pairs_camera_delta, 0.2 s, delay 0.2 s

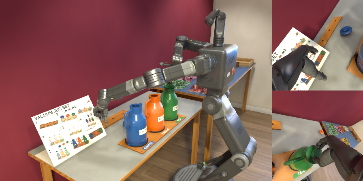R 249 -54 1735, 2 94 33, -16 -32 93, 28, tips 14 25 124, 24 68 125, 5 69 125, -10 43 56, -22 42 51. L -203 188 1448, 3 94 33, 41 29 -87, 92, tips 15 6 125, 23 -101 125, 6 -100 125, -10 -41 66, -21 -39 59. Base. Camera 811, -2 -94 -33

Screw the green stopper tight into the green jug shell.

R: position x=+2 y=-1 z=+0 rotation rx=+0.0 ry=+0.1 rz=-0.1 grip=-13 thumb thumb_x=+0 thumb_y=-1 thumb_z=+0 index index_x=+0 index_y=+1 index_z=+0 middle middle_x=-1 middle_y=+0 middle_z=+0 ring ring_x=+0 ring_y=+0 ring_z=+0 little little_x=+0 little_y=+0 little_z=+0 | L: position x=+0 y=+0 z=+0 rotation rx=+0.0 ry=+0.0 rz=-0.1 grip=+1 thumb thumb_x=+0 thumb_y=+0 thumb_z=+0 index index_x=+0 index_y=+1 index_z=+1 middle middle_x=+0 middle_y=+0 middle_z=+0 ring ring_x=+0 ring_y=+0 ring_z=-1 little little_x=+0 little_y=+0 little_z=+0 | base forward=+0 left=+0 turn_left=+0.0
